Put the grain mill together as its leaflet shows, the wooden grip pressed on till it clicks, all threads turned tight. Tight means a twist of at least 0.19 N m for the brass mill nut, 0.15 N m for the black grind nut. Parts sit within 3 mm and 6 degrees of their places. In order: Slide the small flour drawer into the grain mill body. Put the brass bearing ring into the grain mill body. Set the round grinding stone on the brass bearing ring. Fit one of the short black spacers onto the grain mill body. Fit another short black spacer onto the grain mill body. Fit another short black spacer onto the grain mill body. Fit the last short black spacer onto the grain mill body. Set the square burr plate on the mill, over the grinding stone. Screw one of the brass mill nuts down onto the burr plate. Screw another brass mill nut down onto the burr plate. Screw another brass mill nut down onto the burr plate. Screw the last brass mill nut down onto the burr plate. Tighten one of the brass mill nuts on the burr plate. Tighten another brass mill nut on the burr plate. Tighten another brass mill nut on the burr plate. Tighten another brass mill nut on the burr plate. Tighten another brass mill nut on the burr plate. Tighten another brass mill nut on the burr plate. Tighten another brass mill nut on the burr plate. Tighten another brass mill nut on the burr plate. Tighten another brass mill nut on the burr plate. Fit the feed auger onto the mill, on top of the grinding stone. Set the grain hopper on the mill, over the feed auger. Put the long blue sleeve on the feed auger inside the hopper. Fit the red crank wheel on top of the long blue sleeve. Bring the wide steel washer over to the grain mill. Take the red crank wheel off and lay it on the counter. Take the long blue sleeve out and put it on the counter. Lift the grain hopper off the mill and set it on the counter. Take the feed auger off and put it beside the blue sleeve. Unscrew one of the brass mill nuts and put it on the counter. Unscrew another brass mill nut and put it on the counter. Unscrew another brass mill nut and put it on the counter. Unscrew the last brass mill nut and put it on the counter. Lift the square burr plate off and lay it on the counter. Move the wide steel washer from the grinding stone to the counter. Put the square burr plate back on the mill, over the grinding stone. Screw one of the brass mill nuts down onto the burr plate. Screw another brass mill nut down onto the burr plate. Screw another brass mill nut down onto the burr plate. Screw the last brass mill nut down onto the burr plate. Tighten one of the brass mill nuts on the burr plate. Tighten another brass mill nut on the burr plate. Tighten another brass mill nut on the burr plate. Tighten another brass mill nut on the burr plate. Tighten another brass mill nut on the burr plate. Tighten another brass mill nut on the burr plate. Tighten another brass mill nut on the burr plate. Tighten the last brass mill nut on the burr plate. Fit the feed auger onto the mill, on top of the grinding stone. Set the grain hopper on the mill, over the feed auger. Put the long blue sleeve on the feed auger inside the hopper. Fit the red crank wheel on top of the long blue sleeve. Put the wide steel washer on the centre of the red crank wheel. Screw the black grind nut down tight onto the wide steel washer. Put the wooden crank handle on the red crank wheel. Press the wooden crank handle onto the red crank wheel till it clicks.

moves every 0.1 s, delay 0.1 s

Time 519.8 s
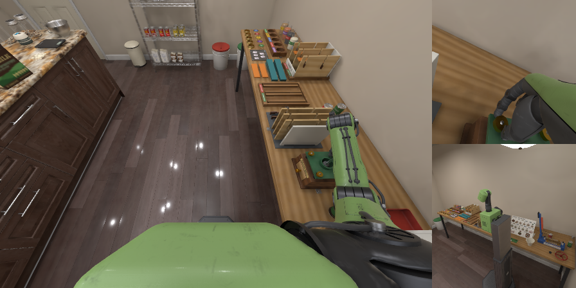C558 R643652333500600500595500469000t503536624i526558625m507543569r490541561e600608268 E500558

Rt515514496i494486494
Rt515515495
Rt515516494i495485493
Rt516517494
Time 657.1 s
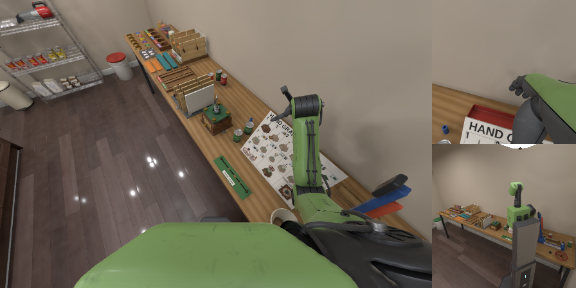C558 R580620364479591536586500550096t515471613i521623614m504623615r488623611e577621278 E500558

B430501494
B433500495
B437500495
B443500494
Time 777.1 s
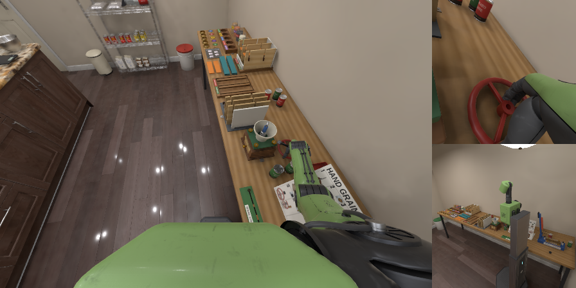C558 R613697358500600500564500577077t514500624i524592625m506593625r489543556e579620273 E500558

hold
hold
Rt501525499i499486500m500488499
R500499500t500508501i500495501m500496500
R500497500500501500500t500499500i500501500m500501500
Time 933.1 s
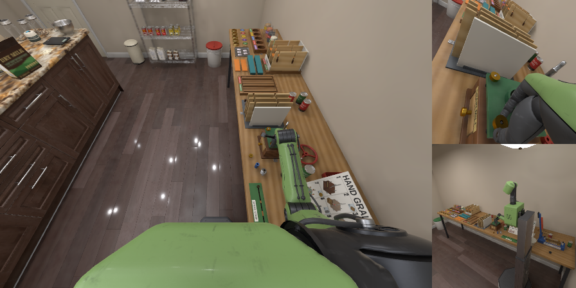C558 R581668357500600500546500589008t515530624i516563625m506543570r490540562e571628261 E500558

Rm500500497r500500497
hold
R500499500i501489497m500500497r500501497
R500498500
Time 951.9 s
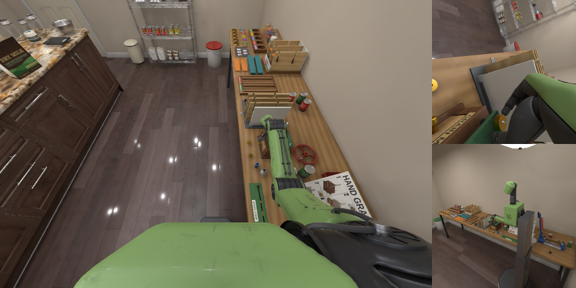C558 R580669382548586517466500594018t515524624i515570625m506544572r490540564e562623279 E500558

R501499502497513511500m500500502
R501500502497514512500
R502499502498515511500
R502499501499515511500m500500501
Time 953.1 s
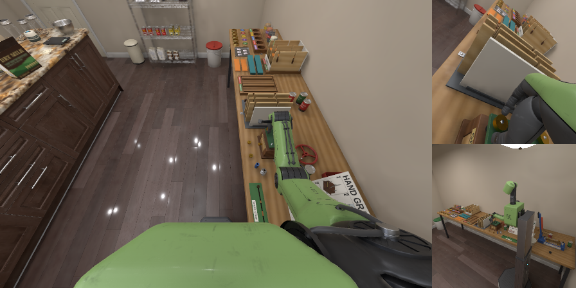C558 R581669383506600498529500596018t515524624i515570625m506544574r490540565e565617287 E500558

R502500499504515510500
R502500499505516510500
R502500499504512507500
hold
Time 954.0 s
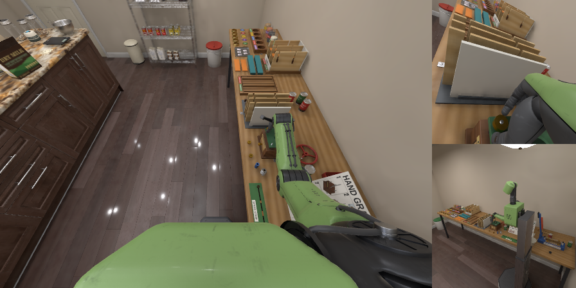C558 R581669383491599506551500586018t515524624i515570625m506544574r490540565e566618285 E500558

Ri500496500
Rt500503500i500496500
Rt500503500
Ri500496500
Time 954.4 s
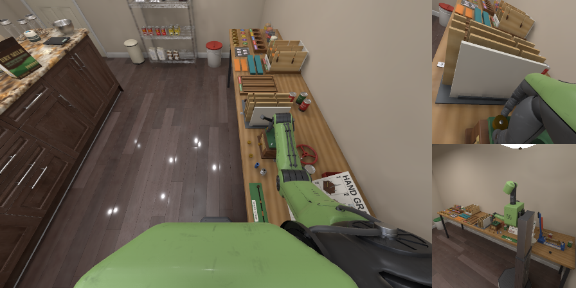C558 R581669383491599505551500586011t515529624i515565625m506544574r490540565e566618285 E500558

Rt499498500i500496500
Rt500499500i500501500
Rt501512497i502489497m500500499r500500499
Rt502525492i504477491m500500497r500500497
Rt503532487i505470486
Rm500500497r500500497
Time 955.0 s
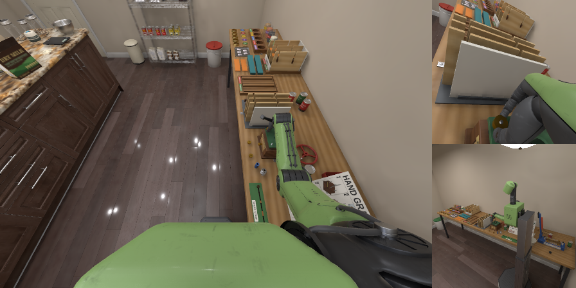C558 R581669383491599505551500586008t515530624i516563625m507544572r490540564e566618285 E500558

R499500500499497498500t503531487i505470486m500500497r500500497
R498499501497491494500t504531487m500500497
R497499501495486491500m500500497r500500497
R497500501495484490500
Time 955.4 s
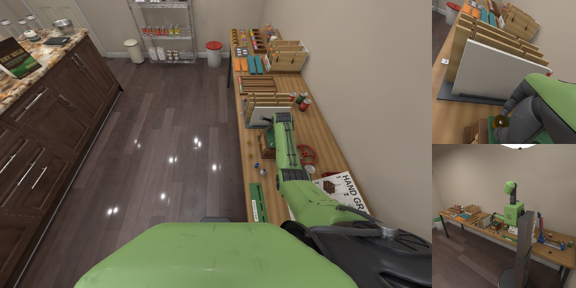C558 R581669383496600502544500590007t515531624i516563625m507544569r490540560e566618285 E500558

R497500501496484490500m500500497r500501497
R497500500497485490500
R497500500498485490500t505531487m500500497
R497500500498484490500r500501499
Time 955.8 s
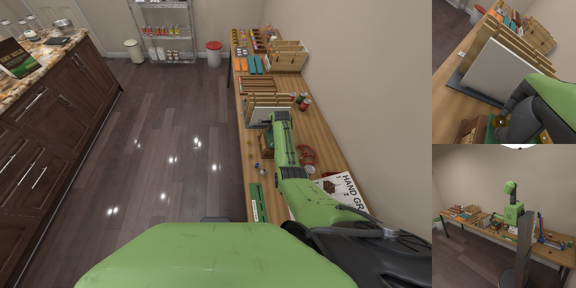C558 R581669383511599498522500597007t515531624i516563625m507544565r490541557e565617287 E500558

R497500499498484490500
R497500499499485490500m500501499r500501499
R497501499500485489500
R497501499500484489500
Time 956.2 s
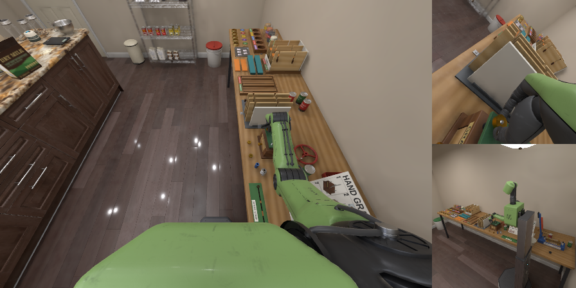C558 R580669383526597500500500600007t516531624i516563625m507544563r490542556e564618286 E500558

R497501498501485489500
R497501498502485489500
R497501498502485488500
R497501498503486488500
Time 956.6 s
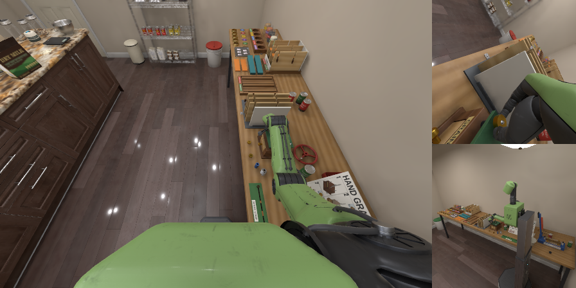C558 R580669383541591510478500597007t516531624i516563625m507545563r490542556e563621283 E500558

R498501498502489491500
R499501498501495495500
R499500499
hold
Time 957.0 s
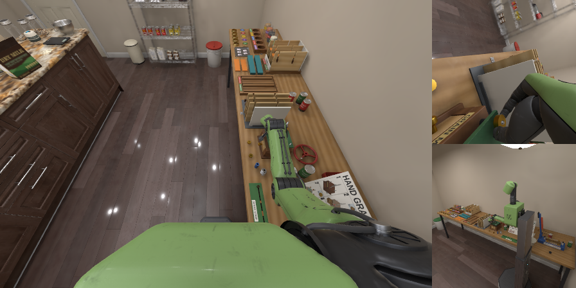C558 R580669383549586518465500594007t516531624i516563625m507545563r490542556e562623280 E500558

hold
Rt502516495i502484495
Rt499500500i500499500
Rt500499500i500501500
Rt500497500i500502500
R500500500500500500500t501497500i501503500
Rt500494500i500504500m500499503r500499502
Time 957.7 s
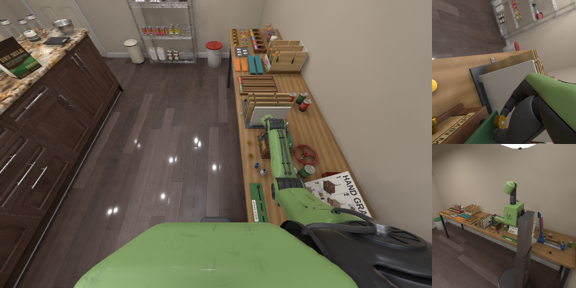C558 R580669382548586518466500594012t516528624i516566625m507545563r490542556e562623279 E500558

Rt500496500i500504500m500499506r500499505
R500500500i499502500m500500506r500499506
R500500500499503503500m500500506r500499506
R501499501498508507500m500500505r500499505
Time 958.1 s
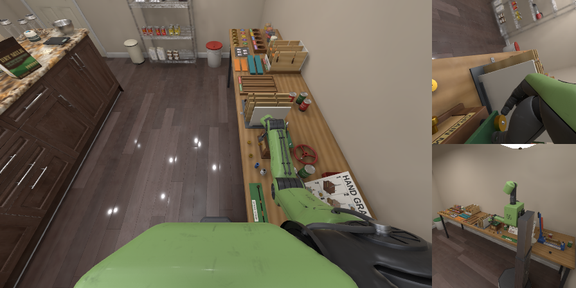C558 R580669382547586516467500594018t516524624i515570625m507544570r490541562e562623280 E500558

R502499502497512510500m500499504
R502499502497514511500m499500502r500500502
R502499502498514511500
R502499501499514511500m500500501
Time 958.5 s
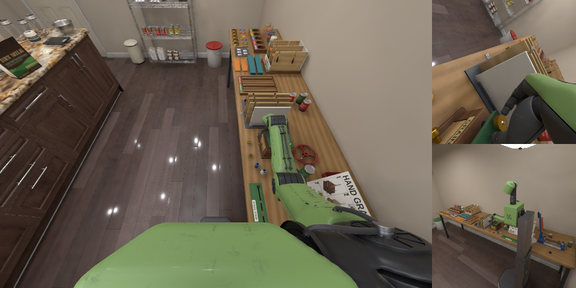C558 R580669383536593505485500599018t515524624i515570625m506543574r490540566e563620284 E500558

R502499500499515511500
R502499500500515511500
R502499501501515510500
R502499501501514510500
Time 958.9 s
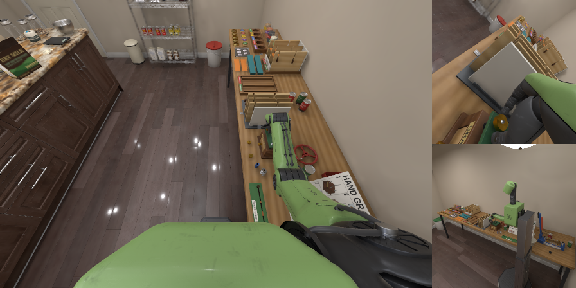C558 R580669383523597499504500600017t516524624i515570625m507543574r490540566e564618286 E500558

R501500500501514510500
R501500500502515510500
R502500499502515509500
R503499499503515509500
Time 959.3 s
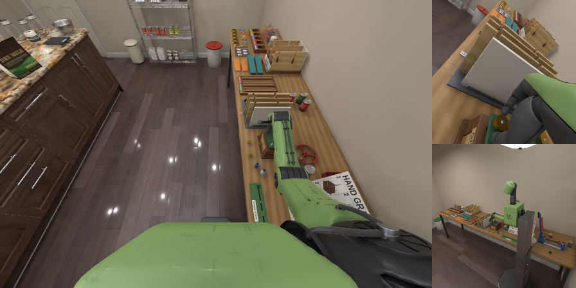C558 R580669383507600498528500596017t516524624i515570625m507543574r490540566e565617287 E500558

R502499500503512507500
hold
hold
hold
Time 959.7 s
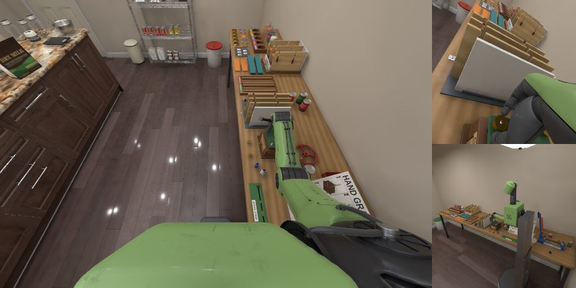C558 R581669383500600500538500592017t516524624i515570625m507543574r490540566e565617287 E500558

R500500500500500500500t500499500i500501500
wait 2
R499500499
R498500495
R495500490500499500500
R491500492500498500500
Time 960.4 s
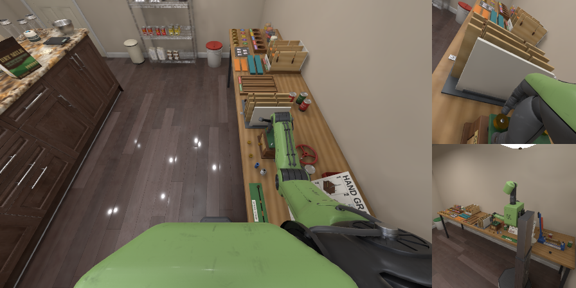C558 R580669381500600500538500592019t515523624i515571625m507543574r490540566e565618286 E500558

R487500496500497500500
R486501495499496500500i500495499
R487500490i501492499
R492500486i501490499
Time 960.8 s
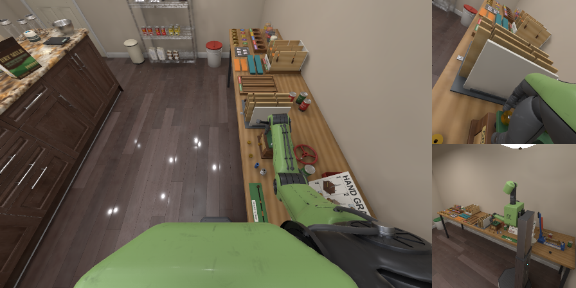C558 R576669379500600500534500594022t515523624i515578626m507543574r490540566e564620282 E500558

R499501484500501500500i501489499
R507501485500503500500i500490498
R513501489500505500500i499495499
R515500496500505500500i499500500
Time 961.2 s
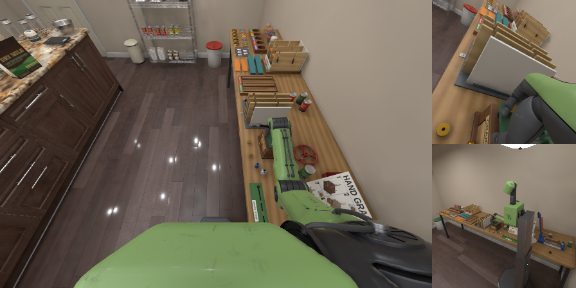C558 R577669374500600500536500593017t515523624i516566624m507543574r490540566e565623278 E500558

R514500502500504500500i499504501
R510500508500503500500i500505501
R507500511
R502500513499500500500i500505500
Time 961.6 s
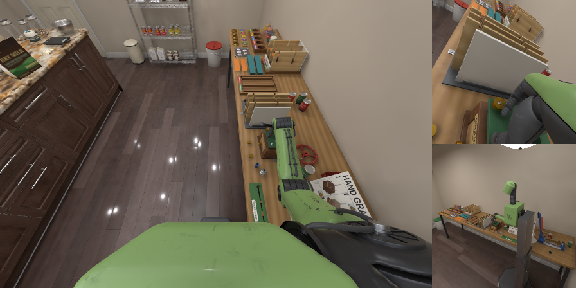C558 R582669376500600500541500591017t515523624i515567625m507543574r490540566e567622279 E500558

R497500514500498500500i500506501
R490500513500496500500
R485500509500495500500
R482499502500495500500
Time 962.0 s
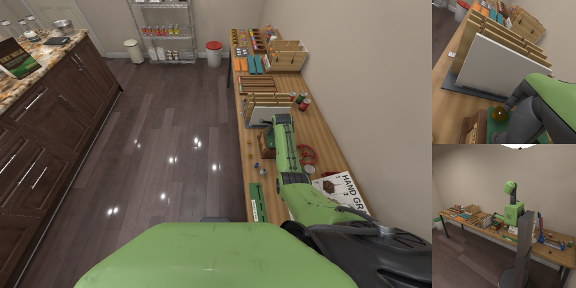C558 R579669380500600500538500593022t515523624i515576626m507543574r490540566e565619283 E500558

R484499495500496500500i501496499
R489500490i500495499
R494500487i500493499
R501501485500501500500i500493499
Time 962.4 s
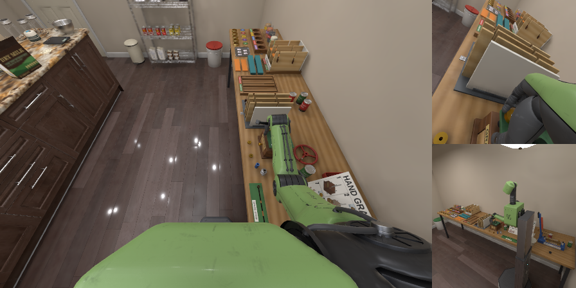C558 R575669378500600500534500594022t515523624i515576626m507543574r490540566e564621282 E500558

R507501486500503500500i499492499
R513501489499504500500
R517500493499505500500i498499500
R517501500500505500500i499502501
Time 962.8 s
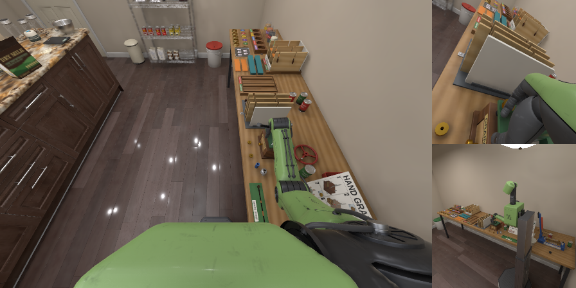C558 R578669374500600500538500593017t515523624i515566624m507543574r490540566e566623278 E500558

R513501507i499502501
R506499512i500503500
R501499513i500504500
R496499513500498500500
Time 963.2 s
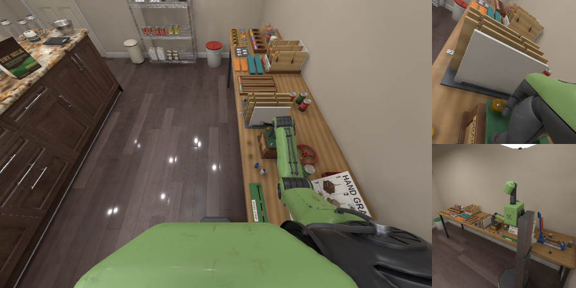C558 R582669376500600500541500591018t515523624i515569625m507543574r490540566e567622279 E500558

R491499512500496500500i501502500
R485499508500495500500
R481500503500495500500i501499500
R482500496500496500500i501496500
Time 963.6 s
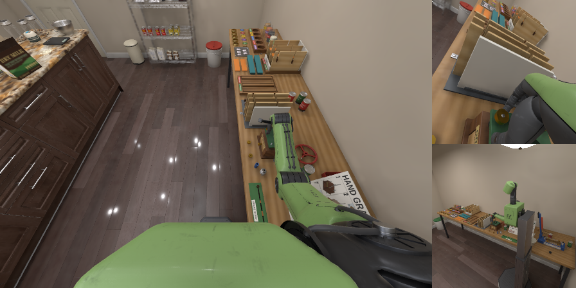C558 R578669380500600500537500593022t515523624i514576625m507543574r490540566e565619283 E500558

R487500489i501493500
R495500486i501493500
R501501485500501500500i501492499
R507501487500503500500i500493499
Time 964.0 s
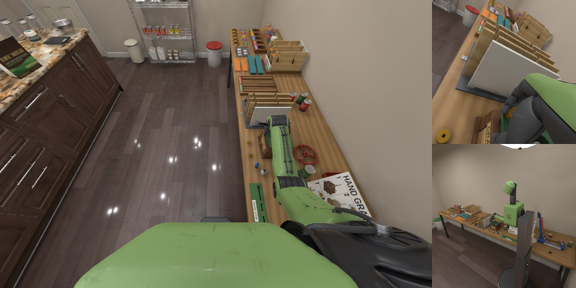C558 R575669377500600500534500594020t515523624i516572626m507543574r490540566e564622280 E500558

R512501489500504500500
R516500494500505500500
R516500500499505500500i499502500
R512500508i499504500
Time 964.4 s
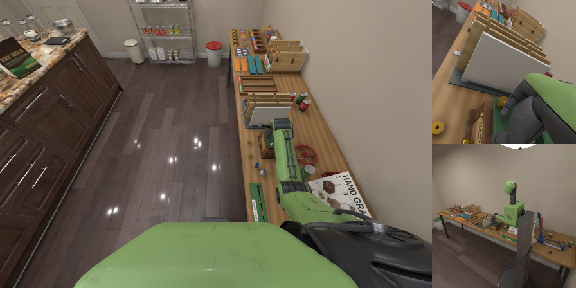C558 R579669373500600500540500592017t515523624i516566625m507543574r490540566e566624277 E500558

R507500512500501500500i499504500
R501500513i499504501
R496499513500498500500i499505501
R490499512500496500500i500505501
